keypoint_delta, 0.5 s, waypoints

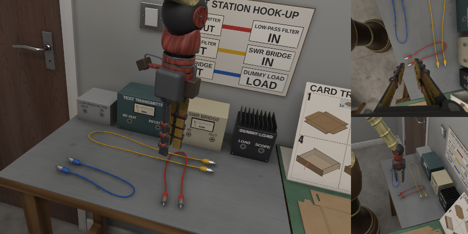R 21 329 499, 0 100 0, 45 0 89, 30. Camera 495, 5 46 88, 99 -11 0

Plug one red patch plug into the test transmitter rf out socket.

R528563498477499527525499472
